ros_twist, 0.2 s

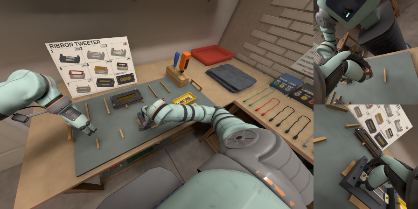R 397 -178 39, 0 -2 -100, 100 -5 0, 36, tips 13 15 104, 18 65 105, 3 62 105. L 404 70 126, 0 0 -100, 79 61 0, 8, tips 13 -29 104, 18 -50 105, 4 -49 105. Base. Camera 133 -43 515, 52 -37 -77, -51 -86 7

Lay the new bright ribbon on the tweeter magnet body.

right_twist: {linear: {x: 0.010, y: -0.014, z: 0.106}, angular: {x: 0.01, y: 0.00, z: 0.05}}
right_gripper: {position: 0.032}
right_thumb: {thumb_x: 0.000, thumb_y: 0.026, thumb_z: -0.001}
right_index: {index_x: 0.000, index_y: -0.024, index_z: 0.000}
right_middle: {middle_x: 0.000, middle_y: -0.015, middle_z: 0.000}
left_twist: {linear: {x: 0.001, y: -0.009, z: -0.004}, angular: {x: 0.00, y: 0.00, z: 0.00}}
left_gripper: {position: 0.000}
left_thumb: {thumb_x: 0.000, thumb_y: 0.000, thumb_z: 0.000}
left_index: {index_x: 0.000, index_y: 0.000, index_z: 0.000}
left_middle: {middle_x: 0.000, middle_y: 0.000, middle_z: 0.000}
cmd_vel: {linear: {x: 0.000, y: 0.000}, angular: {z: 0.00}}
